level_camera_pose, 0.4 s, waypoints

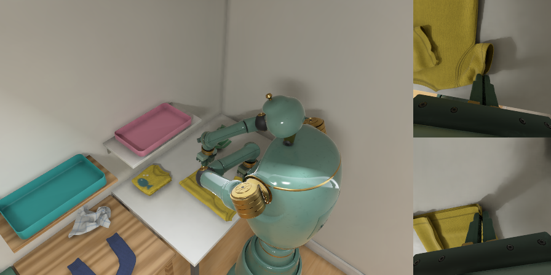R 4 1303 1194, -11 99 -2, 70 9 70, 5. L 216 1275 1078, -5 100 -5, 71 7 70, 2. Base. Camera 2106, 1 67 74, 100 -1 0
R501826549489599498570509570005 L554819520495600495571507570002 B500500500

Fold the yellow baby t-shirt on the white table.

R500824547489599501570507571006 L549811515494600493571509570000
